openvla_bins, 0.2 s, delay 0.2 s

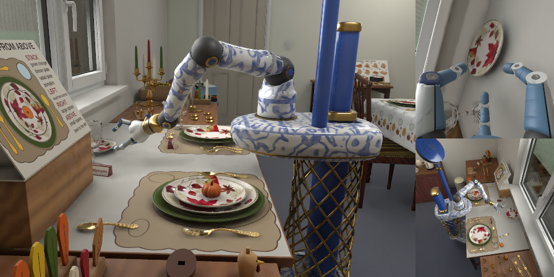R -352 5 1490, -82 30 48, 37 93 6, 74, tips 0 -45 147, 39 23 147, -39 23 146. Base. Camera 457, 2 -97 -25

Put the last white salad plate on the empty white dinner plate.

126 128 133 128 126 129 133 128 128 128 128 128 128 128 128 128 128 128 128
